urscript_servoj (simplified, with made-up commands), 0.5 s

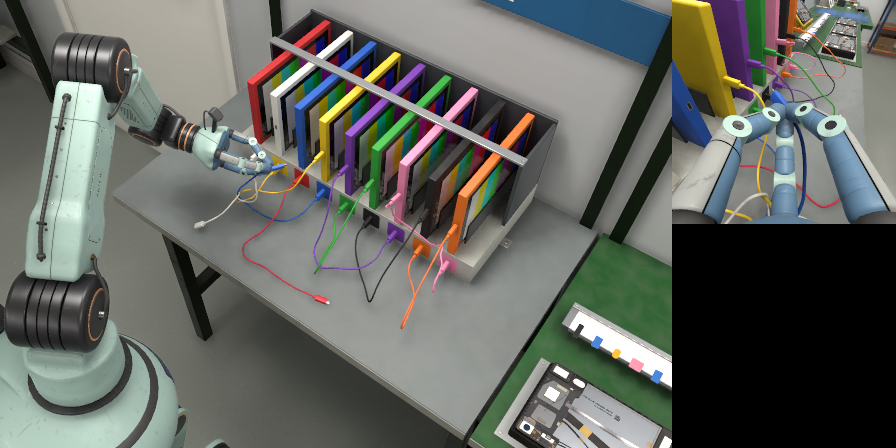R joints -34 45 103 -76 88 -89, 480 52 183, 35 -91 -20, -87 -25 -42, 0, tips 0 -6 149, 6 4 149, -6 4 149. Torso joints 281. Base. Camera -179 -655 1205, 48 38 -79, 61 -79 -1
servoj([-0.5864, 0.7917, 1.7926, -1.3257, 1.5415, -1.5513])
rq_move(255)
set_thumb([0.000, -0.006, 0.149])
set_index([0.006, 0.004, 0.149])
set_middle([-0.006, 0.004, 0.149])
set_torso([0.281])
set_base([0.000, 0.000, 0.0000])

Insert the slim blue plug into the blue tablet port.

servoj([-0.6032, 0.7946, 1.9077, -1.5513, 1.5246, -1.6430])
set_thumb([0.000, 0.005, 0.143])
set_index([-0.005, -0.003, 0.142])
set_middle([0.006, -0.003, 0.142])
